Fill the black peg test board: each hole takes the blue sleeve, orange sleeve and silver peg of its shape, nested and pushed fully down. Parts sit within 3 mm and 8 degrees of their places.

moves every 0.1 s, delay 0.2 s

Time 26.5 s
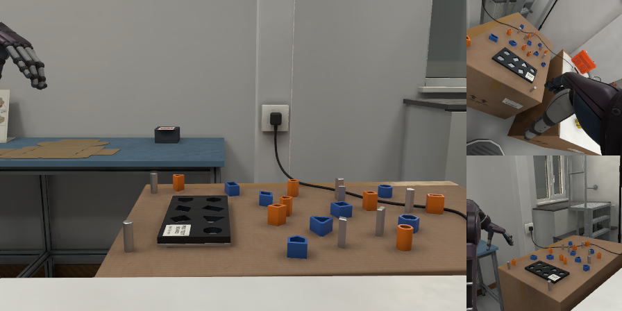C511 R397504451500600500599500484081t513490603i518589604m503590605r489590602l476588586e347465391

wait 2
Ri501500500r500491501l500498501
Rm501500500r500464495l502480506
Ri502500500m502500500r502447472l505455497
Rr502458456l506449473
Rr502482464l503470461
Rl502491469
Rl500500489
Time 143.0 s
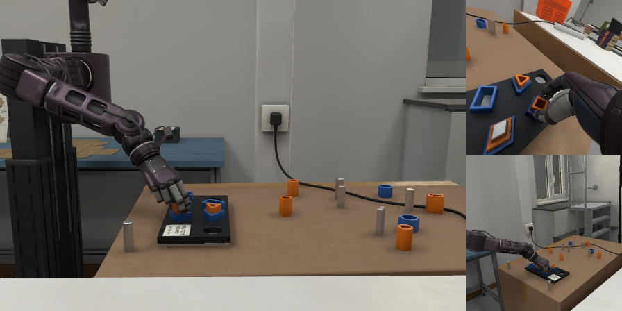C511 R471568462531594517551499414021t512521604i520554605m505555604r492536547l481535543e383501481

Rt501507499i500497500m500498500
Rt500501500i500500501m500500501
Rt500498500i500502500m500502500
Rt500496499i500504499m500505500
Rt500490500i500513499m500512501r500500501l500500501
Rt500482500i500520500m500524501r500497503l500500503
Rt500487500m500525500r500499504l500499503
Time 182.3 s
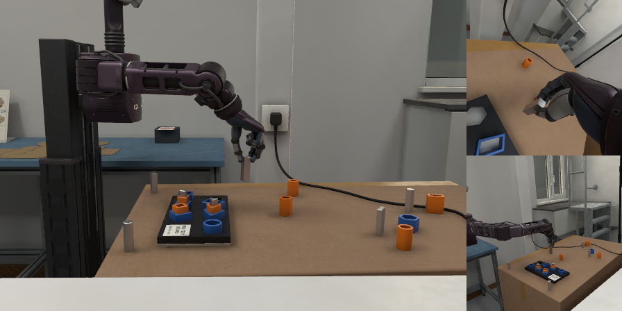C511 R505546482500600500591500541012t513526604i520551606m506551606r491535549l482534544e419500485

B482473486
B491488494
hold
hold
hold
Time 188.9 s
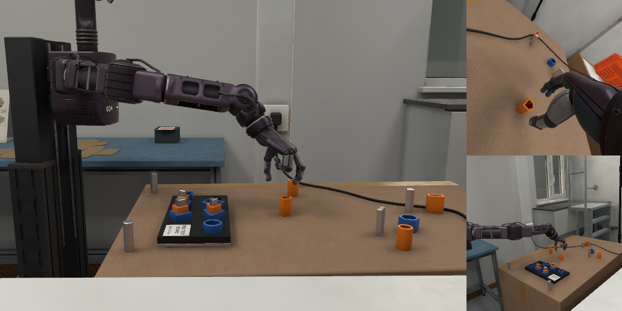C511 R531560485500600500592500460051t513508605i520571605m506571605r492534556l482533550e443506492

R499505501500502500500e502501503
Re501500501
hold
hold
hold
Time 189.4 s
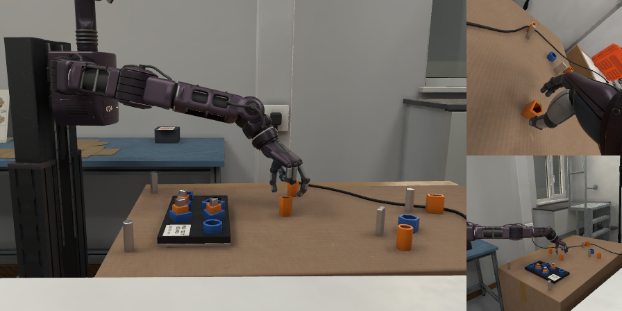C511 R532565485500600500589500454051t513508605i520571605m506571605r492534556l482533550e444507494

hold
hold
hold
R498500500
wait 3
R499504502t500504500i500495500m500495500
R498510502
R498513502t500504500i500495500m500495500
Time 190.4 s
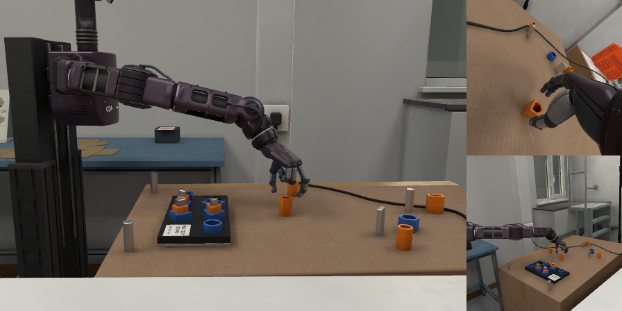C511 R532565485500600500589500454051t513508605i520571605m506571605r492534556l482533550e444507493

R499511501t500504500i500495500m500495500
R499506501t500504500i500495500m500495500
R499502501t500504500i500494500m500495500
Rt500505500i500494500m500495500
Rt500505500i500494500m500495500
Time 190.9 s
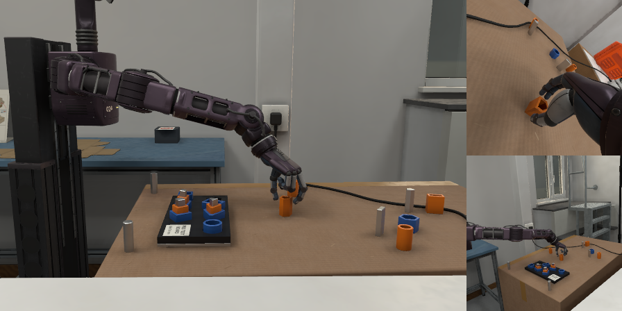C511 R531570485500600500589500454037t513514605i520563605m506563605r492534556l482533550e445509494

Rt500505500i500494500m500495500
Rt500505500i500494500m500495500
Rt500501500i500499500m500495500
Rt500504499i499497499m500499499
Rt500509498i499496499m500498499r500500499l500500499
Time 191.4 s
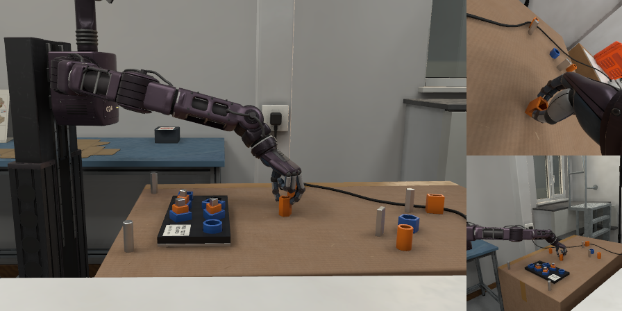C511 R531570485500600500589500454024t513519605i521555606m506556605r492534556l482533550e445509494

R499493501500499499500t501513497i499494498m499497498r500500497l500500498
R498482501500498499500t501511498
R493468502500495500500m500495499l501500498
R484457505500492500500m500496499r500500498l501500498
R469457508500490500500t501510498r500500498
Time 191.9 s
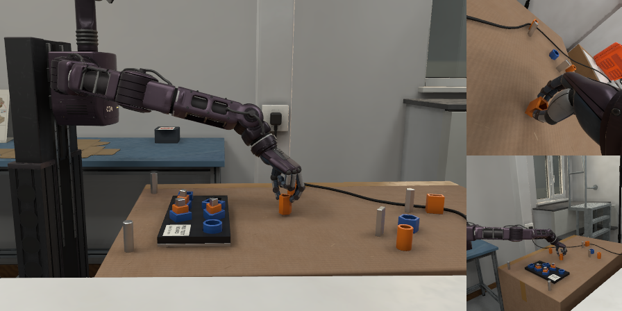C511 R531568485500600500589500455022t512520605i520554605m505555605r492534553l482533548e444508493

R454468511500488500500r500500498l500500498e457480462
R442482513500488501500r500500498l500500498e449486463
R437492514500487501500i499495499r500500498e447493467
R436498515500487501500r500501498l500501499e445499471
R436500515500487501500l500501499e445501476
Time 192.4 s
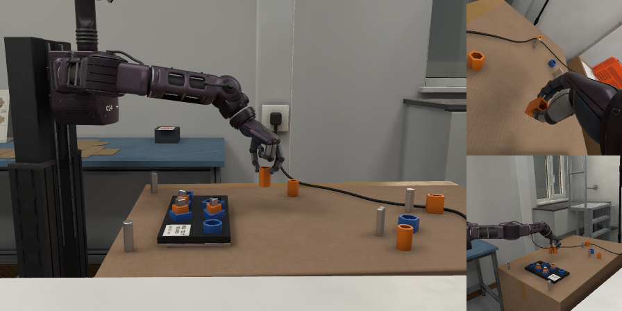C511 R516552488501600499595499470022t512520605i520554605m505555605r492533551l482533546e428499479

R436500516501488501500e445502480
R435500516501488501500e444503484
R439504515501488501500e447504489
R446510513500488501500
R460517510500490501500t501509498r500501499l500501500
